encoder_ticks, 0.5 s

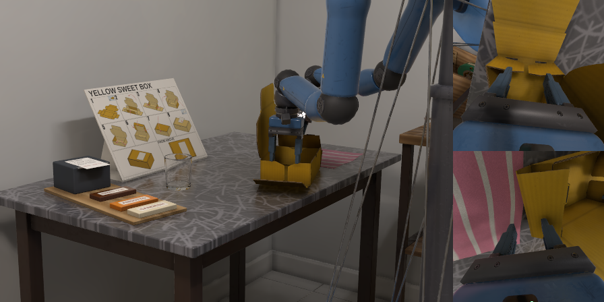R joints 8 20 70 27 -96 -34, 543 -179 833, -4 46 -89, -46 78 42, 52. L joints -27 -1 101 -1 -100 -35, 393 56 827, 2 1 -100, 88 47 2, 66. Torso joints 728. Base. Camera -893 1571 1271, 70 -69 -21, -70 -71 1
2135,2277,2849,2351,954,1661,52,1738,2037,3200,2040,914,1652,66,728,0,0,2048

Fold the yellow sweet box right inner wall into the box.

2066,2200,2952,2381,993,1740,68,1745,2035,3175,2046,933,1644,68,727,0,0,2048
